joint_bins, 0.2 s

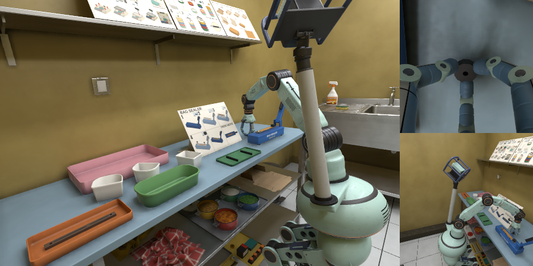R joints 26 28 79 6 63 -8, 501 -237 26, 0 0 -100, 94 -34 0, 20, tips 0 -19 145, 15 9 144, -15 9 144. Torso joints 146. Base. Camera -315 979 435, 71 -65 -25, -69 -73 -7

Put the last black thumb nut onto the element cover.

128 123 128 128 133 90 9 128 128 128 128 128 128 128 128 128 128 128 128 128
